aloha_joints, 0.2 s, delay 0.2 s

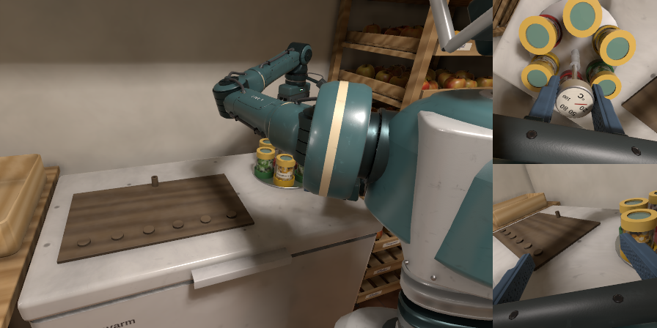R joints 71 7 -108 100 -56 -17 -54, 325 246 112, 8 99 -11, 100 -8 0, 108. L joints 85 51 -69 78 83 -106 -90, 530 355 195, 1 0 -100, -90 43 -1, 38. Torso joints 406. Base. Camera -413 219 506, 85 25 -45, 31 -95 5
[1.485, 0.897, -1.200, 1.366, 1.445, -1.845, -1.572, 0.35, 1.235, 0.116, -1.893, 1.748, -0.984, -0.298, -0.951, 0.98, 0.406, 0.000, 0.000, 0.000]

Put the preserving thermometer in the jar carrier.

[1.457, 0.904, -1.203, 1.375, 1.437, -1.818, -1.571, 0.01, 1.235, 0.116, -1.893, 1.748, -0.984, -0.298, -0.950, 0.98, 0.406, 0.000, 0.000, 0.000]
